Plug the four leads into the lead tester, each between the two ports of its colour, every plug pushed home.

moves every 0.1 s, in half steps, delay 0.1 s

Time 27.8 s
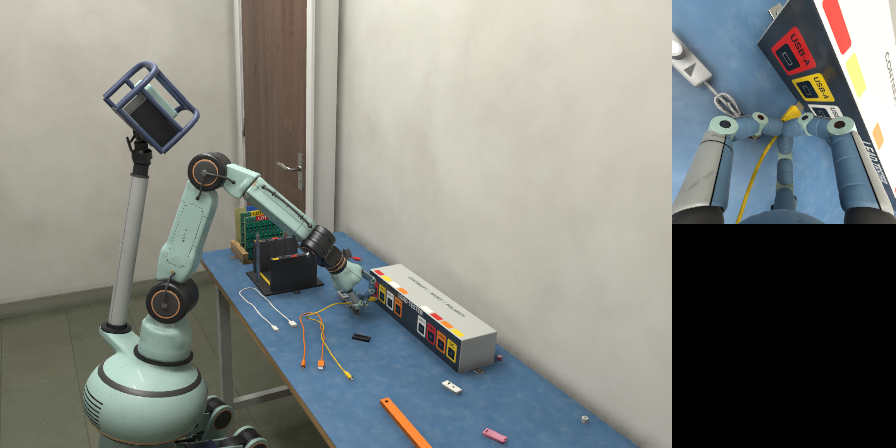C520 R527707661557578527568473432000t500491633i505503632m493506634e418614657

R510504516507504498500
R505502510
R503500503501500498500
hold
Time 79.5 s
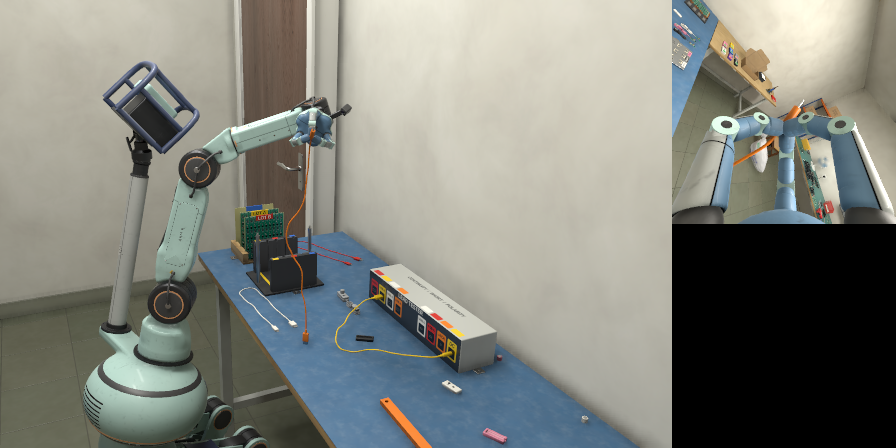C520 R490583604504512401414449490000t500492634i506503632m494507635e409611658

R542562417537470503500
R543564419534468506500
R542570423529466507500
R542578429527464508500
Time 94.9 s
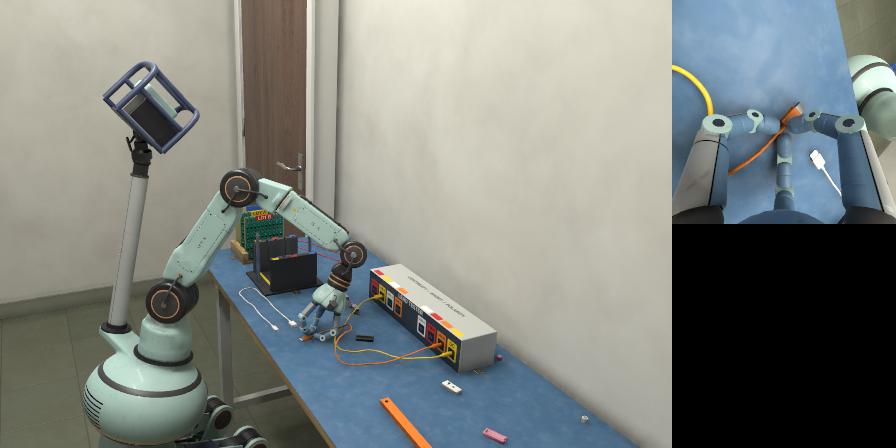C520 R488717622457586473418475551009t500487632i510506633m490507633e440623653

Rt500504500i496498500m504497500
Rt500503498i495497497m504497497
Rt500504498i494497496m505496496
Rt500504497
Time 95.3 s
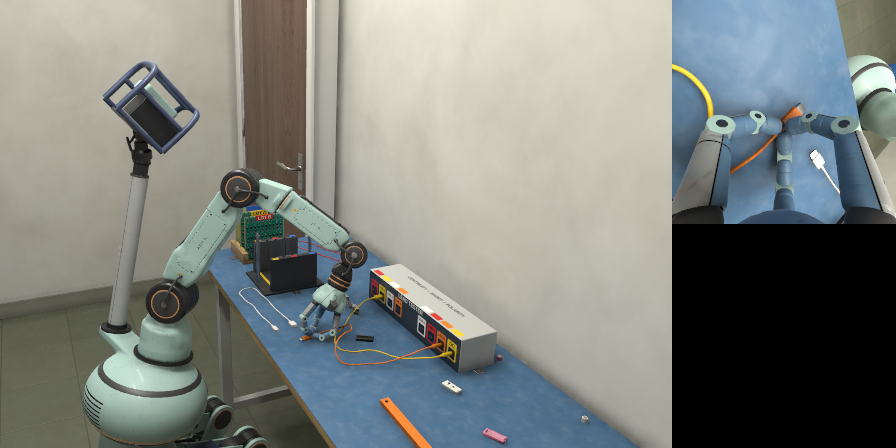C520 R488717622456586473418474551004t500490632i508504632m492505633e440623653

Rm505497496
R498506499t500504498i496498498m505496496
Ri495497497m506496495
hold
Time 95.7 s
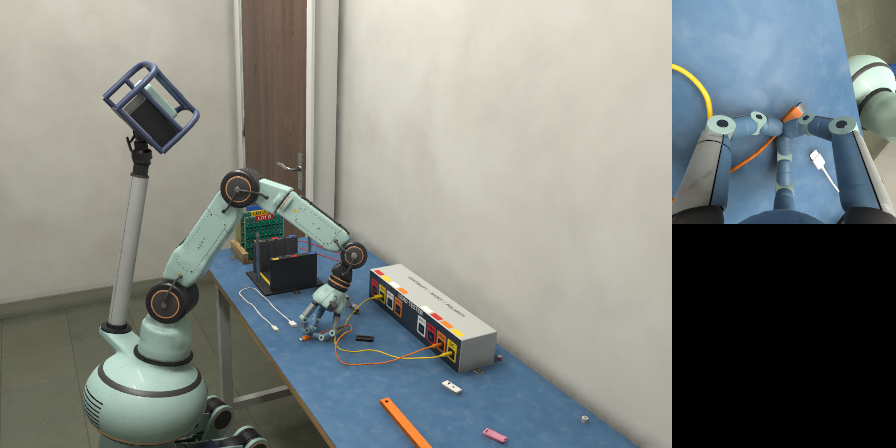C520 R488717622457586473418474551001t500490632i506503630m492505633e440623653

R498508499t500505497i494497497m508495494
Rt500506496i494496496m508494493
Ri493496495m509494493
Rt500507496i492496495m510493492
R498506499
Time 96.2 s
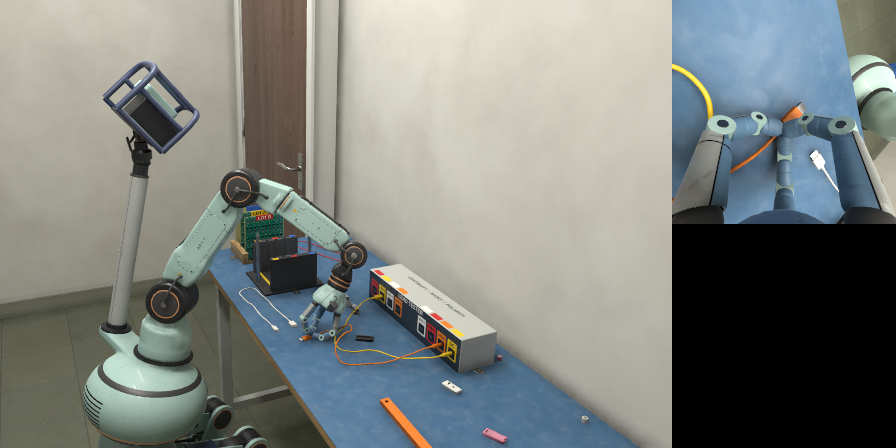C520 R488717622457586474418474551001t500491632i505503630m492506633e440623653

R498502499t500508495i491495494m511492491
R496496499i490494493m512492490
R498486499t500509494i489494492m513491489
R500474500t500510493i489494491m514491488
R500462500i488494490
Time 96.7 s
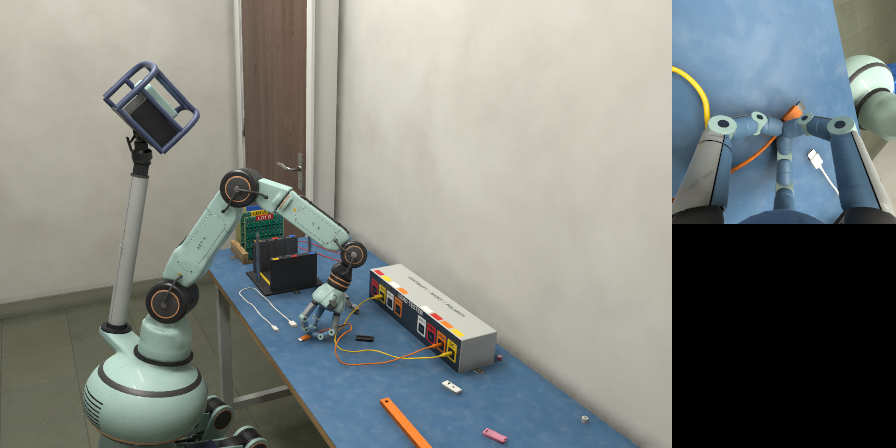C520 R488715622456586474418474551000t500491632i505502631m493505633e439623653

R499450502t500511492i487493490m515491487
R499446502t500512492i487493489m515490486
R500450500
R500464500
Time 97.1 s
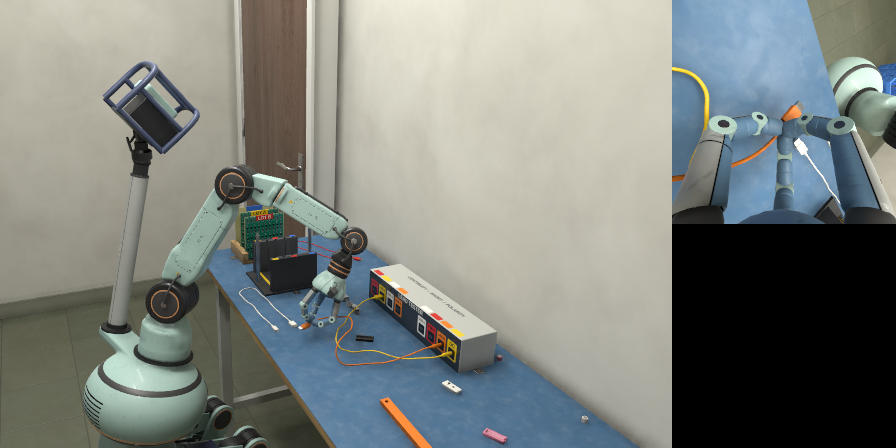C520 R488704622456586473418474551000t500491633i505503631m493505633e435620653

R500484500
hold
hold
hold
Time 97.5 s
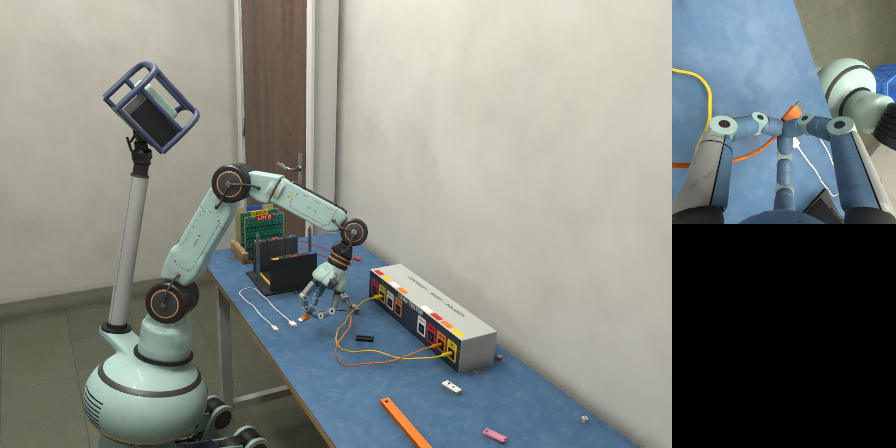C520 R488701622456586473418474551000t500491633i505503631m493506633e435620653

R502478501501508496500
R506456500503520490500
R508444500505536485500
R510442501505548483500
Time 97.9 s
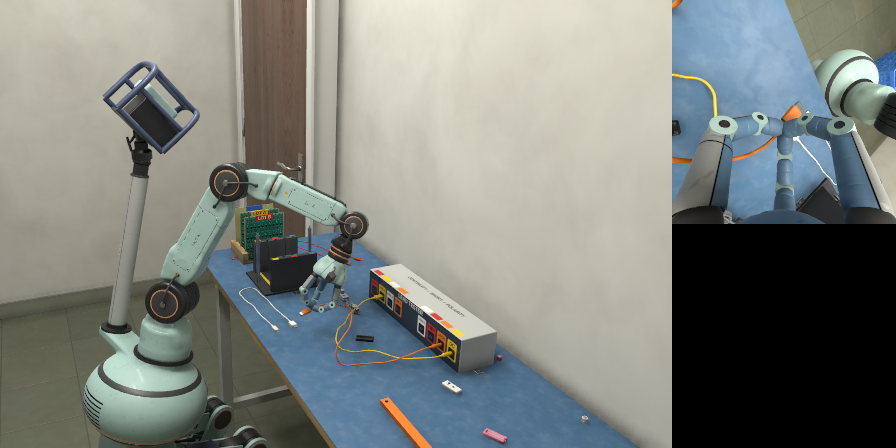C520 R489693623459589482425478563000t500491633i505503631m493506633e433619652

R514446502503556482500
R517454505501558484500
R523464507500558485500
R529470509498558487500
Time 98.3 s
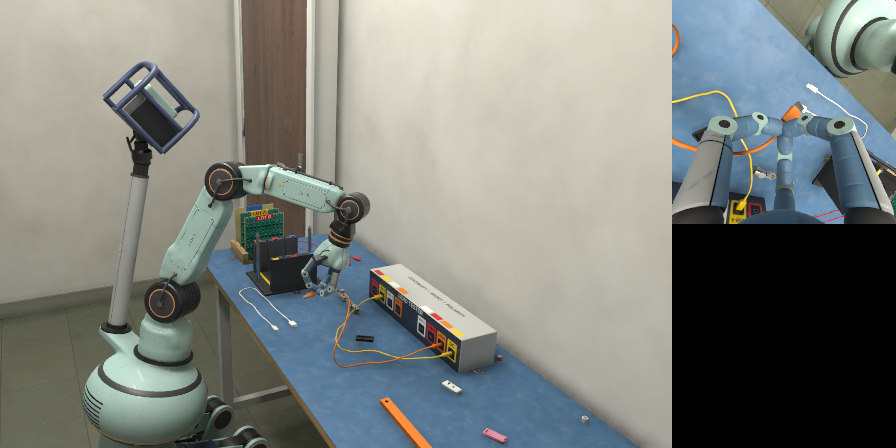C520 R493683624467594500456485589000t500491633i505503631m493506633e431618650

R531478507497558489500
R533486510497558489500t500513490i484491486m518488484
R534490510495560490500i485492487m517489485
R536492511494560492500t500514489i483491485m519488482
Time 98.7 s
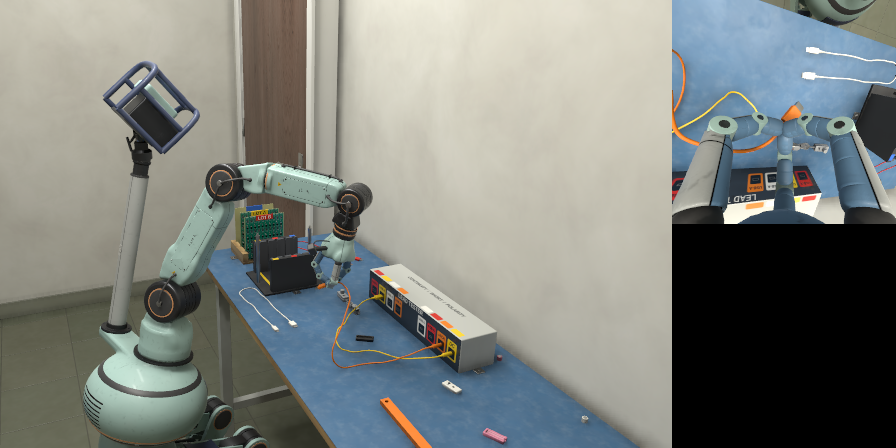C520 R501679627477597510499490599000t500491633i505503632m493505633e433619648

R536496513495560494500t500516487i481490482m521487479
R534498512497560495500t500517486i481489481m521486478
R534498510497560497500
R534498510498560499500
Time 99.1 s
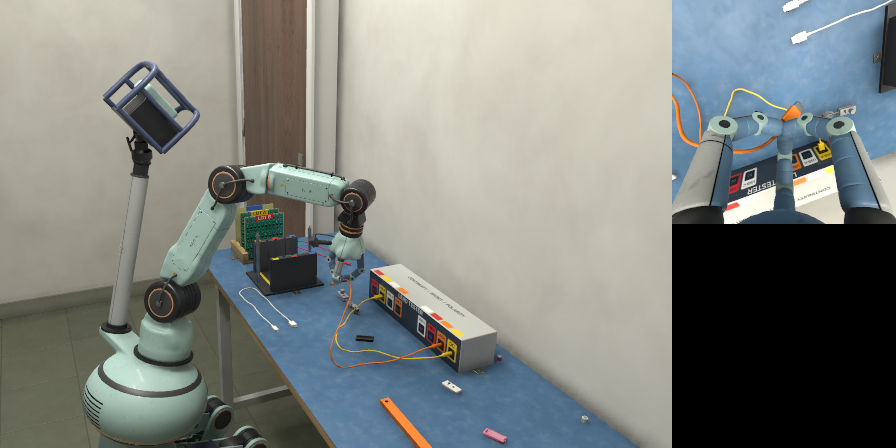C520 R509678629487598515543492590000t500491633i505503632m493505633e435620647

R534502512500560500500
R534504510502560501500
R534506510504560501500
R534510510506560502500
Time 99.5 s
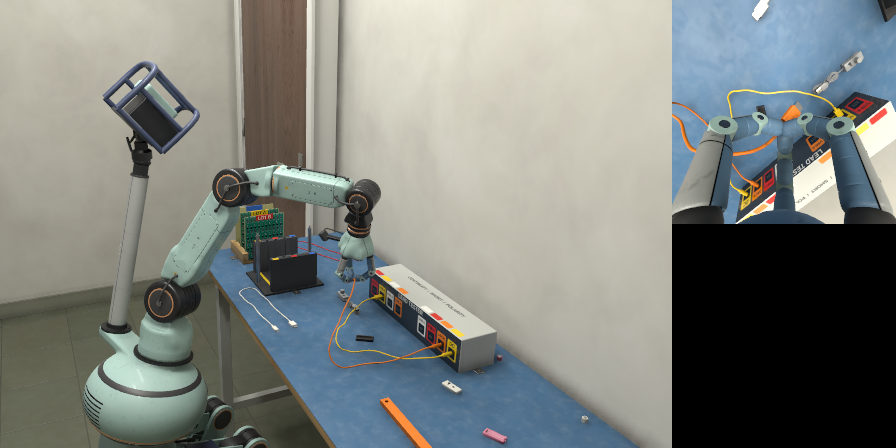C520 R517679632494598521579492561000t500491633i505503632m493506633e438621645

R532512512508560502500
R532514512510560501500
R531518509513558498500
R529522509516558496500
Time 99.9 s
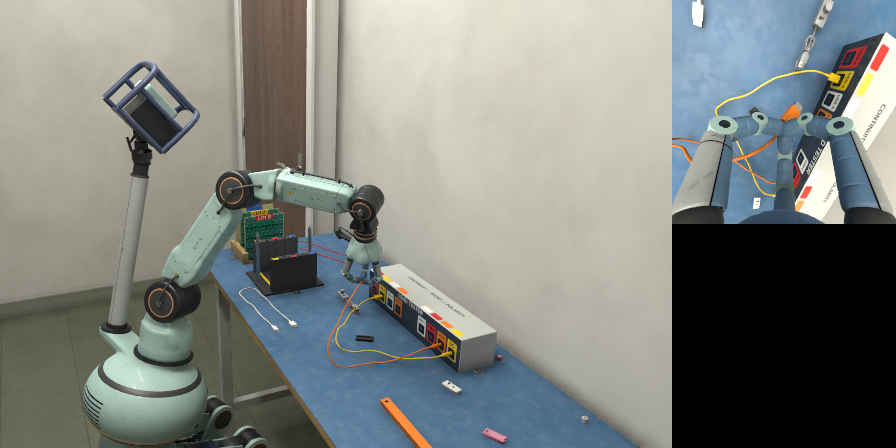C520 R524682635505596529598490519000t500491633i505503632m493506633e439622645

R524526509518556495500
R522530509519556491500
R520534508520558489500
R519538508521556487500
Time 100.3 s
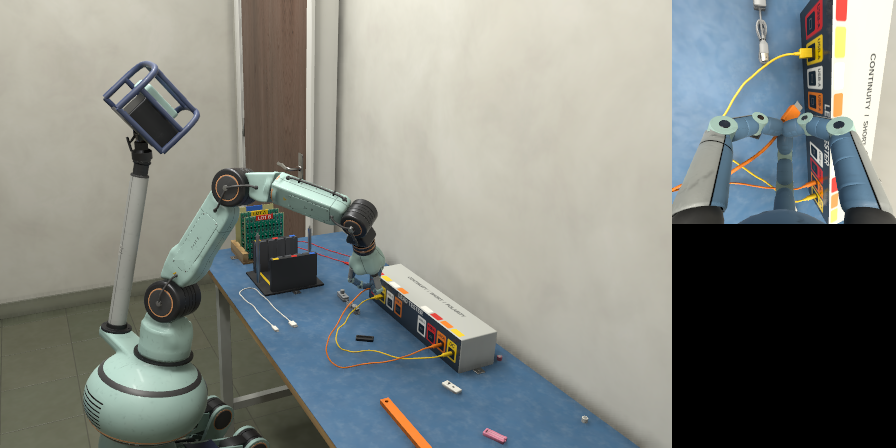C520 R530689637524590536596485475000t500491633i505503632m493506633e436620646

R516544509520554481500
R516548509522552477500
R514550508520546475500
R514552508516540474500
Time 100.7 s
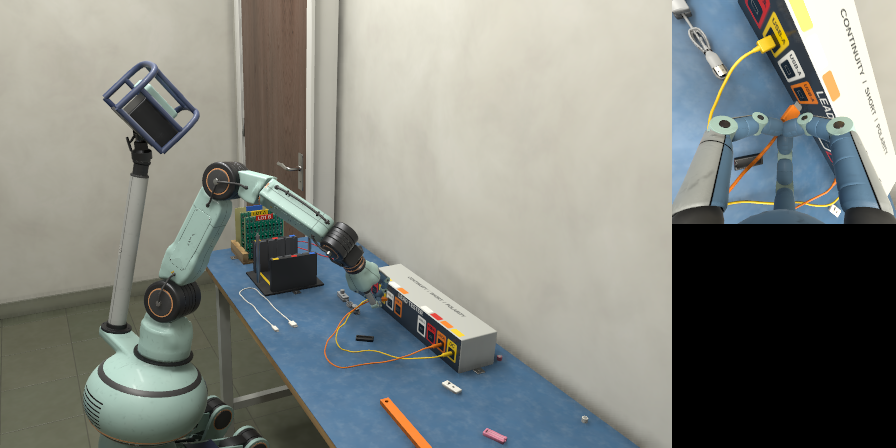C520 R534699639551578536575480438000t500491633i505503632m493506633e429617649

R513552506510526482500
R511546505502510492500
R509528505t500515488i482490483m520487481
Rt500512491i486492488m516489486
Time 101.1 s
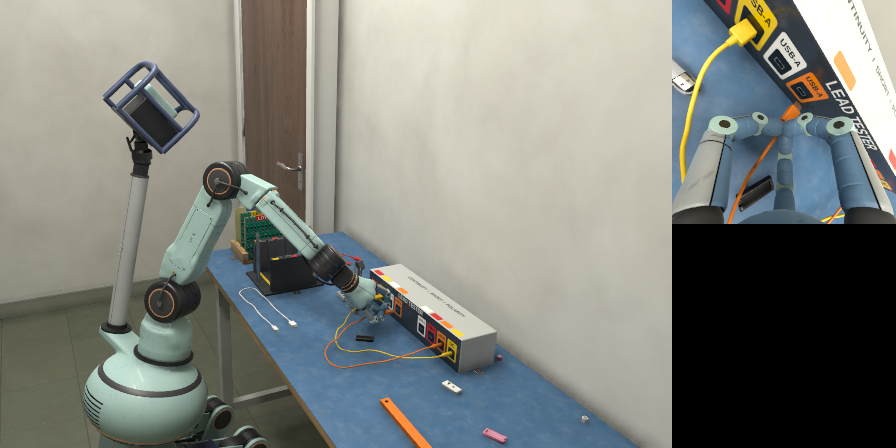C520 R537708640561572532565477428000t500491633i505503632m493506633e431618650

hold
Rm516489485
hold
hold
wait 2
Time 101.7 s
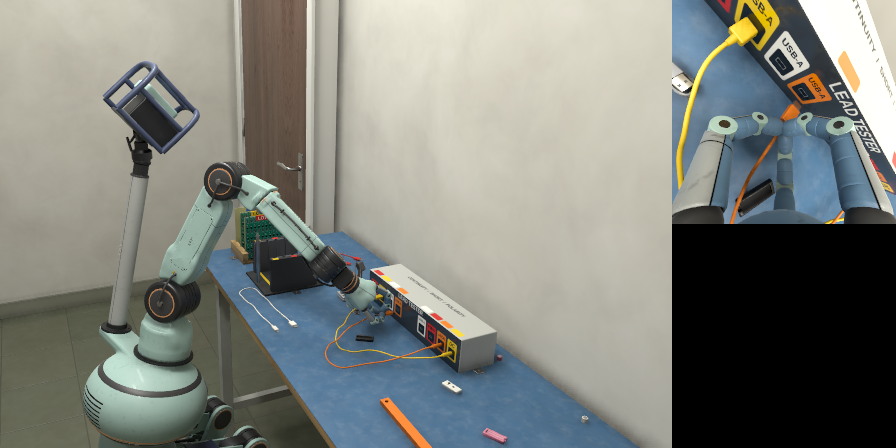C520 R537708641561572532565477428000t500491633i505502632m493505634e431618650

R503500503503502497500
R508500509504502493500
R509500511504502493500
R509500511504502493500
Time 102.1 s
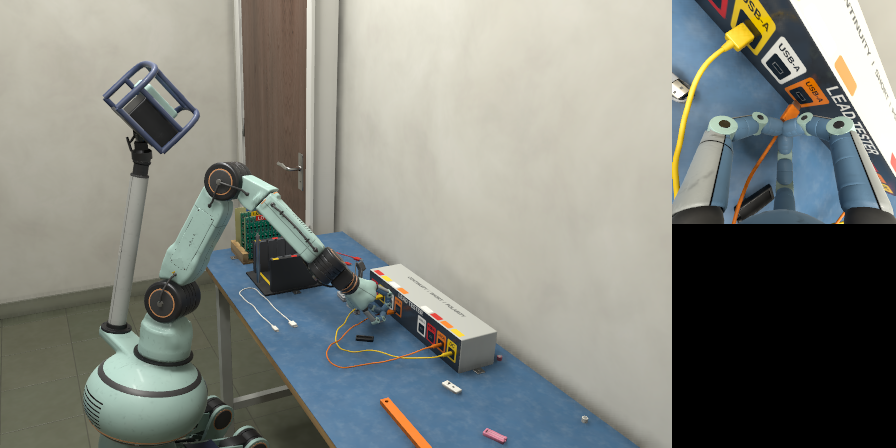C520 R539708642564569533564476427000t500491633i505502632m493505634e431618650

R508500509
R509500505501500498500
R509500505
R509500505t500513490i484492486m517489484
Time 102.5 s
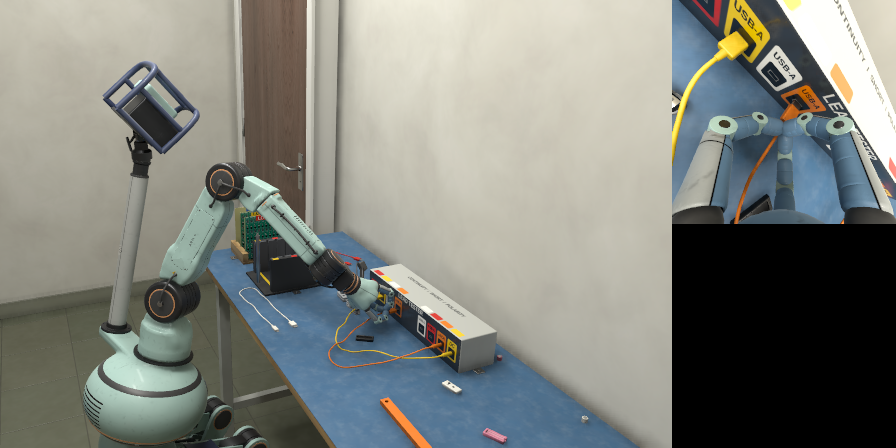C520 R540708643566567534563476426000t500491633i505502632m493505633e432618650

R509500505t500515489i483491484m519488482
Rt500516487i481490482m521487479
R507500504t500517486i480489480m522486478
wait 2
R510500507t500520483i477487475m525484472
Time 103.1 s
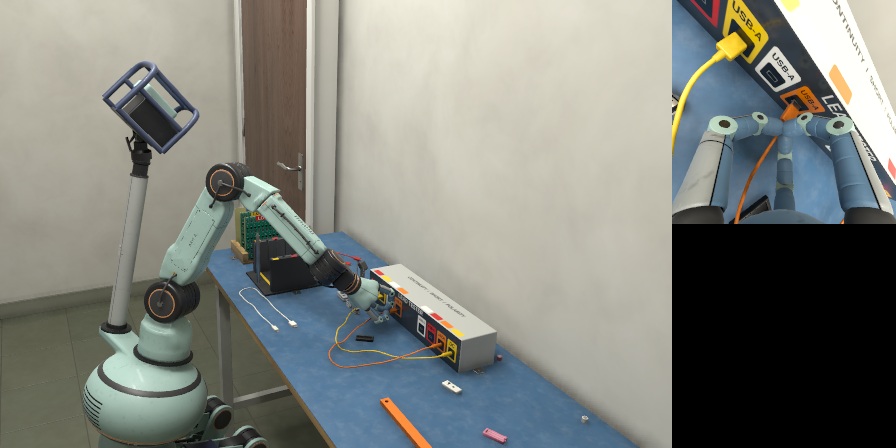C520 R540708643566567534563476426000t500491633i505502632m493505633e432619650

R516500509t500520482i476487474m525484471
R518502510t500521482
R520502510m526484471
R523502513
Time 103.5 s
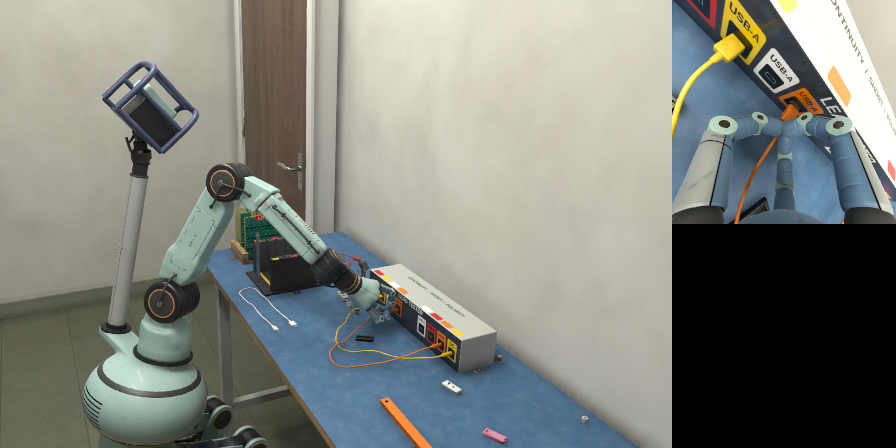C520 R541708644566567534563476426000t500491633i505502632m493506633e433619650

R522504511
hold
hold
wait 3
R515500507
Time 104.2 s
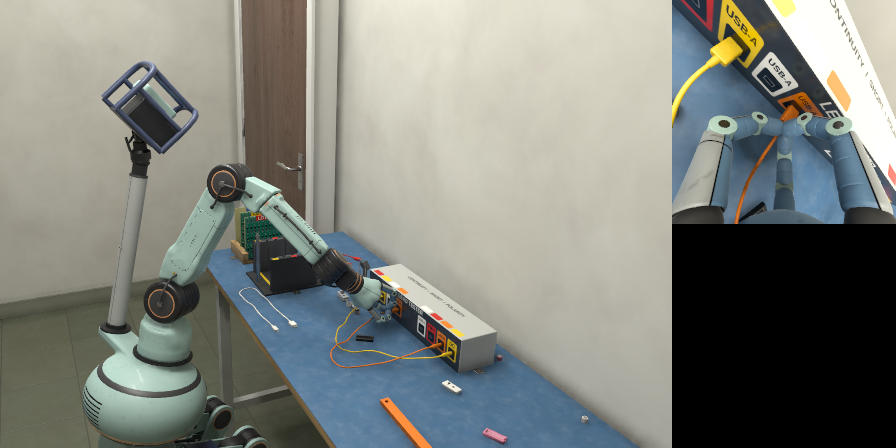C520 R542708644566567534563476426000t500491633i505502631m492505633e434619650

R510500503
R502500501
R498500499
R499500498
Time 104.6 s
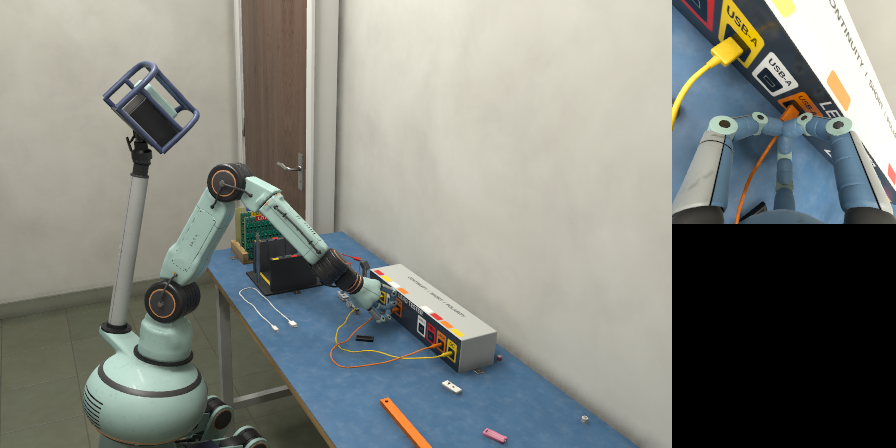C520 R542708644566567534563475426000t500491633i505503632m493506634e433619650

Rt500520483i477487476m525484473
Rt500516486i481489481m521486478
Rt500518485i479488479m523486476
Ri479488478m523485475
Rt500513489i485492485m517489482
Rt500502495i497499495m505496493
Rt500494499i507505500m495502498
